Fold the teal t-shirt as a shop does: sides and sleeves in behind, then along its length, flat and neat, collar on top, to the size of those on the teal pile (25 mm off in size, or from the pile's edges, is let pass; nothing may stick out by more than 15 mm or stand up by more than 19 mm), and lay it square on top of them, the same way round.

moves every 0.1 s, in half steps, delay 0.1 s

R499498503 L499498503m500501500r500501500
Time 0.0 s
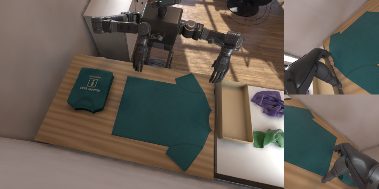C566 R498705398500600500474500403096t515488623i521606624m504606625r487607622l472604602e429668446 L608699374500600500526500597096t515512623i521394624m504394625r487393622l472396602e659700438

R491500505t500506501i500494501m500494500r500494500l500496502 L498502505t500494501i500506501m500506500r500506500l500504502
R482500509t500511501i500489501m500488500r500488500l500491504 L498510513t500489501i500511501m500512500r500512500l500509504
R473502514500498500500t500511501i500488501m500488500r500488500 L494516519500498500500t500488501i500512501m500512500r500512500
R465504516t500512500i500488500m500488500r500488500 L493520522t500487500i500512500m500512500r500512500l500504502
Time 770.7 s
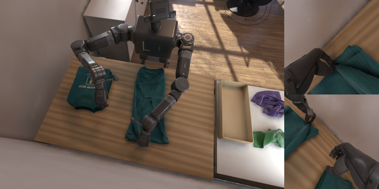C566 R440724336500600507498507400034t515522624i521571625m504572625r487572622l472574609e394693418 L496762278501600503537497593000t515461625i522449626m509448627r487453622l472451609e559709357

L506494520
L505494522502500499500
L506496524e518494495
L503498523504500498500
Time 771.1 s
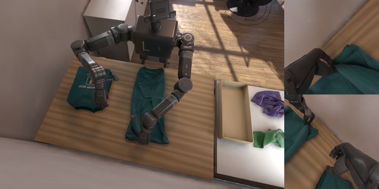C566 R440724336500600507498507400034t515522624i521571625m504572625r487572622l472574609e394693418 L497761282502600503536496593000t515461625i522449626m509448627r487453622l472451609e564709357

L504496520
L501498520504500500500
L503498514
L503498510
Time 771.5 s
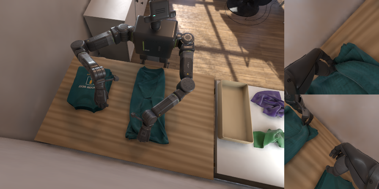C566 R440724336500600507498507400034t515522624i521571625m504572625r487572622l472574609e394693418 L497761286503600505536494593000t515461625i522449626m509448627r487453622l472451609e567708356

hold
hold
L503498501
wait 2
L499498498
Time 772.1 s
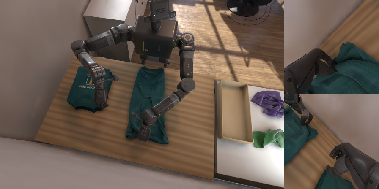C566 R440724336500600507498507400034t515522624i521571625m504572625r487572622l472574609e394693418 L497761287503600506536493593000t515461625i522449626m509448627r487453622l472451609e568708356

L496496493
L494496489498500501500
L495496487
L494498485496500502500
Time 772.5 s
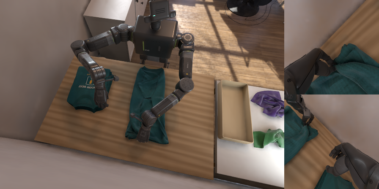C566 R440724336500600507498507400034t515522624i521571625m504572625r487572622l472574609e394693418 L496761285502600505537494593000t515461625i522449626m509448627r487453622l472451609e565708356

L494496485
L494498489
L495496491497500499500
hold
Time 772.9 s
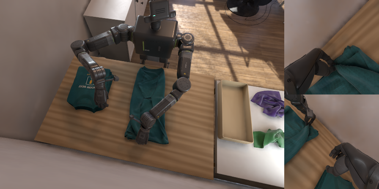C566 R440724336500600507498507400034t515522624i521571625m504572625r487572622l472574609e394693418 L495761281502600504537495593000t515461625i522449626m509448627r487453622l472451609e561708357

L502496499498500501500
L504498503
hold
hold
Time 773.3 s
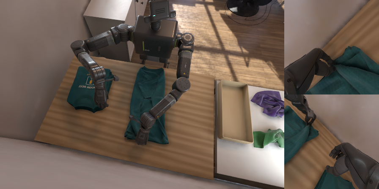C566 R440724336500600507498507400034t515522624i521571625m504572625r487572622l472574609e394693418 L494761281502600503537496593000t515461625i522449626m509448627r487453622l472451609e560708357

hold
L503498501t505463481i497523489
L502496499t503475488i498513494m496506495r499493501l498494501
L502496499t501500498i500493500m496492499r499482501l498484502
L501496497t500518500i500478500m497483499r499475500l500478501
L503496496t501522500i499479500m498479500r500481499
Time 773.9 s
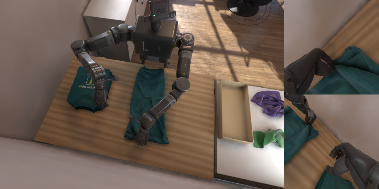C566 R440724336500600507498507400034t515522624i521571625m504572625r487572622l472574609e394693418 L494761281502600503537496593000t514461624i521448626m506446626r487446623l471444610e559708357

L504496498498500501500t500520500i499482499m499484499r501490499
L504496498t500508500i500493499m499493499r501495499l501493499
L504498498498500501500t500501500
L502496499498500501500
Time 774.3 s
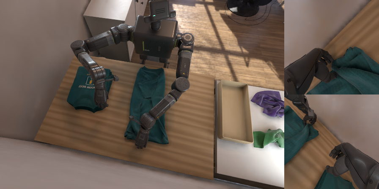C566 R440724336500600507498507400034t515522624i521571625m504572625r487572622l472574609e394693418 L494761279501600502537497593041t515482624i521426625m504425625r487427622l472427610e559708357

L502496499496500502500
hold
L503498501498500501500
L503498501
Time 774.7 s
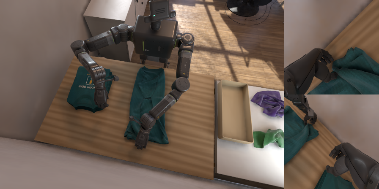C566 R440724336500600507498507400034t515522624i521571625m504572625r487572622l472574609e394693418 L494761279500600501537499593041t515481624i521425625m504425625r487425621l472423610e559708357

L503498501498500501500
hold
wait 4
L505498502
hold
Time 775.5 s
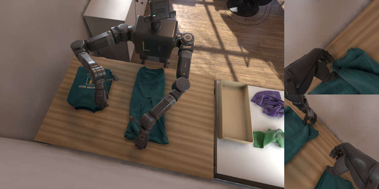C566 R440724336500600507498507400034t515522624i521571625m504572625r487572622l472574609e394693418 L494761278500600500537500593041t515481624i521425625m504425625r487425621l472423610e560708357

hold
hold
R503498496 L501480502
R504500491500502500500 L503462501
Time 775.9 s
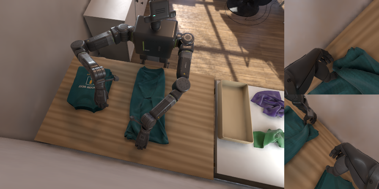C566 R440724336500600507498507400034t515522624i521571625m504572625r487572622l472574609e394693418 L495761278500600500537500593041t515481624i521425625m504426625r487425621l472423610e560708357

R507502487500504500500 L505450502
R508502485 L506450503
R509502482498504501500 L506452503
R508502480 L510456502
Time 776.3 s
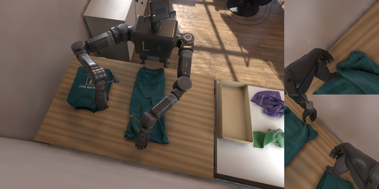C566 R441725332501600507496507400034t515522624i521571625m504572625r487572622l472574609e396693415 L495751278500600500537500593041t515481624i521425625m504426625r487425621l472423609e561703356

R509502479500504500500 L515456503
R511502478500504500500 L523460508502500499500e520476496
R510504477500506500500 L532460513
R512504476 L539460518502500499500
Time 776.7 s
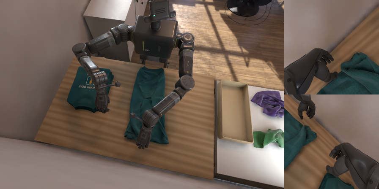C566 R442726328501600507493507400034t515522624i521571625m504572625r487572622l472574609e398693412 L498743279500600500537500593041t515481624i521425625m504426625r487425621l472423609e565700356

R513504477501504502500 L548464522
R513504477498504501500 L554466526
R513502477498506501500 L562470531502500499500
R513502477 L565474533
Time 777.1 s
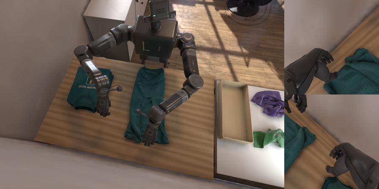C566 R444727322501600507490507401034t515522624i521571625m504572625r487572622l472574609e401693407 L507736283501600501537499593041t515481624i521425625m504426625r487425621l472423609e577697355

R511502478500504500500 L568478534503500501500
R510502481500504500500 L568482534e571492514
R511502483500504500500 L565488533504500498500
R509500484 L562490533
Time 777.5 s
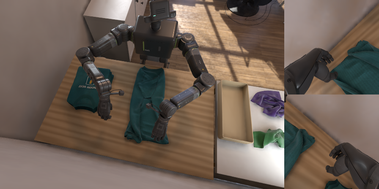C566 R447728317501600507486507401034t515522624i521571625m504572625r487572622l472574609e405693403 L521731290501600502537498593041t515481624i521425625m504426625r487425621l472423609e594696357

R507502487498502501500 L554494530
R506500490498502501500 L545496526
R504500495500502500500 L526498515
L510498506
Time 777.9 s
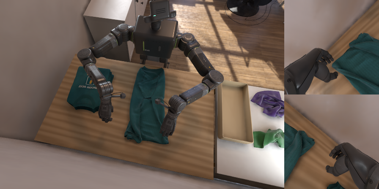C566 R448729314501600507485507401034t515522624i521571625m504572625r487572622l472574609e408693400 L533730296501600503536497593041t515481624i521425625m504426625r487425621l472423609e606696362

hold
hold
hold
hold
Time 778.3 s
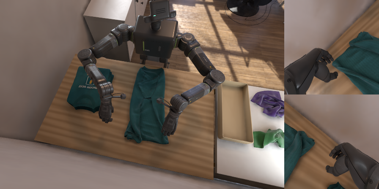C566 R448729314501600507484507402034t515522624i521571625m504572625r487572622l472574609e408693400 L535730296502600503536497593041t515481624i521425625m504425625r487425621l472423609e607696362

L498496501
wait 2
L499498503
hold
R501496506t500497500i500503500m500503500r500503500l500503500 L497498504t500497500i500502500m500502500r500502500l500502500
R507498521497494499500t500491500i500509500m500508500r500509500l500508500 L490502507500502500500t500494500i500507500m500508500r500508500l500507500
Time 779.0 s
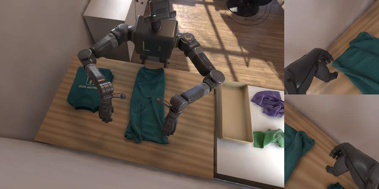C566 R448729314501600507484507402035t515522624i521571625m504572625r487572622l472574609e408693400 L534730296502600503536497593040t515481624i521425625m504426625r487425621l472423609e607696362

R513498541497488499500t500490500i500510500m500509500r500510500l500510500 L483506511i500510500m500510500r500510500l500510500
R517500554497482499500m500507500 L475508513498504501500t500495500i500504500m500505500r500505500l500504500
R520500559498480501500 L472508515498506501500t500496500i500504500m500503500r500503500l500504500
R526502566498478501500 L469510519498506501500t500496500
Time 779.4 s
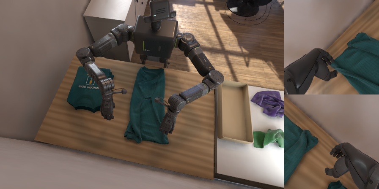C566 R451729321501600506492506400053t515513624i521581626m504581625r487581622l472584610e404694404 L531732298501600503538497592026t515475624i521433625m504434625r487434621l472432610e605697361

R530504570497476499500 L467512520498504501500t500498499i500501500
R534508573497472499500 L463514520498506501500t500490497i500505499m500504499
R537510573497470499500 L459514522498506501500t500498500i500501500m500501500
R539512574497470499500 L459514522498506501500t500493498i500503499m500502499e480502492
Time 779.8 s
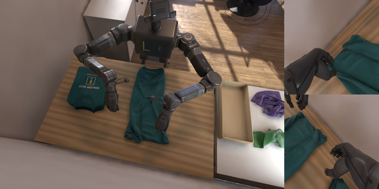C566 R457731335500600503510503401055t515512624i521582625m504582625r487582622l472584609e398696412 L524735301501600501542498591019t516470623i521435625m504436625r487435621l472433610e603698360

R544514574497470499500 L458514522496508502500t499504502i500498501m500499501
R546516573497468499500 L456514523498506501500
R548516570497468499500 L456516523500504500500
R551520566499472498500 L453516523500506500500
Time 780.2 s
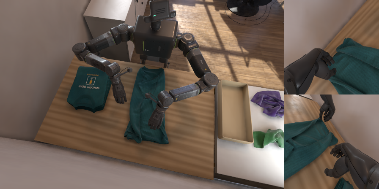C566 R466734351500600500533500405055t515512624i521582625m504582625r487582622l472584609e394698418 L514738306500600500546500589018t515469624i521436625m504436625r487435621l472433610e598700359

R553522562502478499500e501506497 L456514523500506500500
R558528558502482499500e509506486 L458514522500504500500
R561532551500482500500 L458514522500504500500
R563536546500482500500 L459514522500504500500
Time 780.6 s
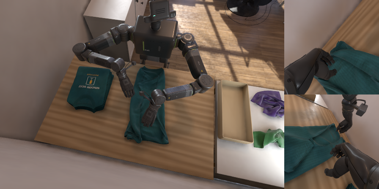C566 R479740365500600500550500414055t515512624i521582625m504582625r487582622l472584609e395701416 L503742311501600500550500587020t514471625i521435626m504436626r487435621l472433610e589702357

R564538543500482500500 L461512521498504501500
R564538539500484500500 L463512520498504501500
R559536534500486500500 L465510519501504502500e473500496
R556534529500486500500 L468508517501504502500
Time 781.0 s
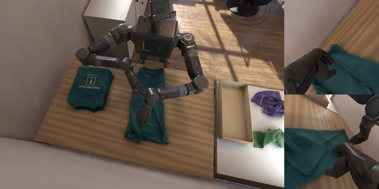C566 R491748373500600500560500420055t515512624i521582625m504582625r487582622l472584609e399706410 L495745315501600499552500585020t514471625i521435626m504436626r487435621l472433610e585703356

R552532522500486500500 L471506513500504500500
R546530519500488500500 L475506513
R540526515500492500500 L479504511500502500500
R523514510 L489502508
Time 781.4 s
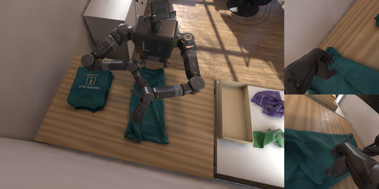C566 R502755378500600500568500426055t515512624i521582625m504582625r487582622l472584609e407712403 L489747318500600500554500584020t514471625i521435626m504436626r487435621l472433610e579704355

R509502504500498500500
R501498502
hold
hold
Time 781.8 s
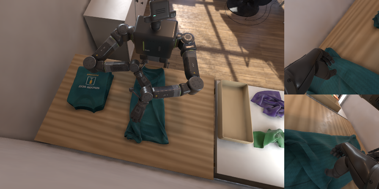C566 R505757379500600500569500428055t515512624i521582625m504582625r487582622l472584609e409713401 L487748319500600500555500584020t514471625i521435626m504436626r487435621l472433610e578704355

hold
R501502502
R501506502
R501510502
R501512502
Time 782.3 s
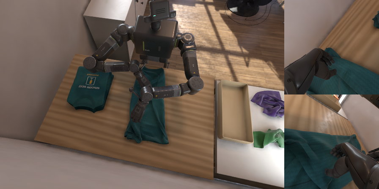C566 R505758379500600500569500428055t515512624i521582625m504582625r487582622l472584609e409714401 L487748319500600500555500584020t514471625i521435626m504436626r487435621l472433610e578704355

R501514502
R501514502
R501512502
R501508502
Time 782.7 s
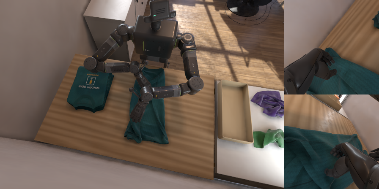C566 R505762379500600500569500428055t515512624i521582625m504582625r487582622l472584609e409716402 L487748319500600500555500584020t514471625i521435626m504436626r487435621l472433610e578704355

hold
R500500500
hold
hold
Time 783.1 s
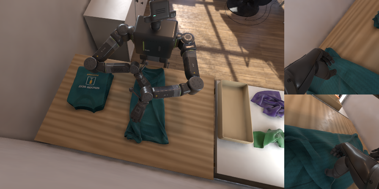C566 R505763379500600500569500428055t515512624i521582625m504582625r487582622l472584609e409717402 L487748319500600500555500584020t514471625i521435626m504436626r487435621l472433610e578704355

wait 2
R501500502
R501502502
R501502502
R501502502
R501502502
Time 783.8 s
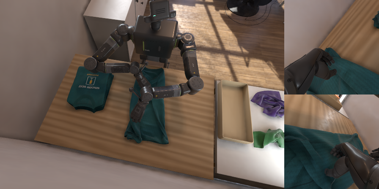C566 R505763379500600500569500428055t515512624i521582625m504582625r487582622l472584609e409717402 L487748319500600500555500584020t514471625i521435626m504436626r487435621l472433610e578704355

hold
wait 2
L495514521
L488528538
L488534538
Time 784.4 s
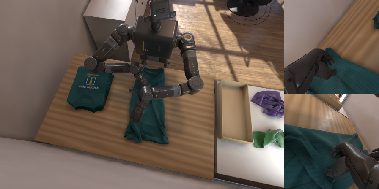C566 R505763379500600500569500428055t515512624i521582625m504582625r487582622l472584609e409717402 L487749320500600500555500584020t514471625i521435626m504436626r487435621l472433610e578705355

Rm500500501 L493532526
L498534513
L499532503
L501530497
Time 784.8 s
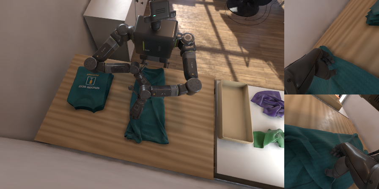C566 R505763379500600500569500428055t515512624i521582625m504582626r487582622l472584609e409717402 L485757326500600500555500584020t514471625i521435626m504436626r487435621l472433610e577709356

L500526496
Rt500500501 L501516493498500501500
L500506491
L499500485498500501500e497494499
